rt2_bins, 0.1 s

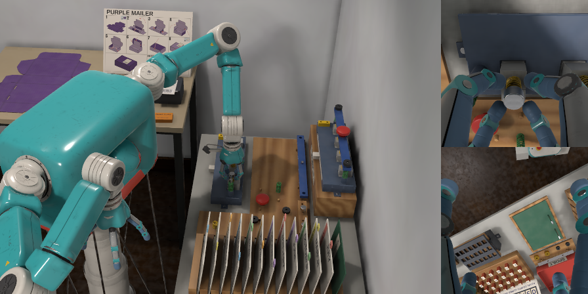R 282 -248 401, 0 0 -100, 79 62 0, 126, tips 0 -73 123, 72 0 123, 0 72 123, -72 0 123. L 266 420 82, 0 2 -100, -93 38 0, 29, tips 0 22 124, 21 0 123, 0 -21 123, -21 0 123. Base. Camera 896 -935 1388, -35 70 -62, 89 45 1

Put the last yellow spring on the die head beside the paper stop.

0 128 128 128 128 128 128 0 128 128 128 128 128 128 128 128 128 128 128 128 128 128 131 128 128 128 195 128 128 128 128 128 128 128 128 128 128 128 128 128 128 128
